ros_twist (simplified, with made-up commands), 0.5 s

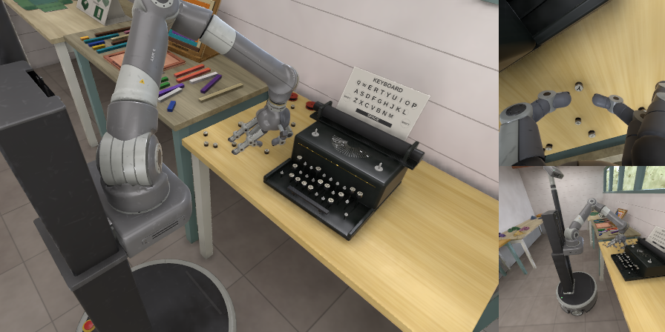R 567 55 42, 1 14 -99, -89 44 6, 34, tips 0 -30 158, 30 125 157, 0 28 160, -30 125 157. Base. Camera -136 -575 784, 52 53 -67, 74 -67 5

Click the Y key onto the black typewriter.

twist: {linear: {x: 0.003, y: 0.003, z: -0.011}, angular: {x: -0.01, y: 0.00, z: -0.01}}
gripper: {position: 0.035}
thumb: {thumb_x: 0.000, thumb_y: 0.000, thumb_z: 0.000}
index: {index_x: 0.000, index_y: 0.000, index_z: 0.000}
middle: {middle_x: 0.000, middle_y: 0.000, middle_z: 0.000}
ring: {ring_x: 0.000, ring_y: 0.000, ring_z: 0.000}
cmd_vel: {linear: {x: 0.000, y: 0.000}, angular: {z: 0.000}}
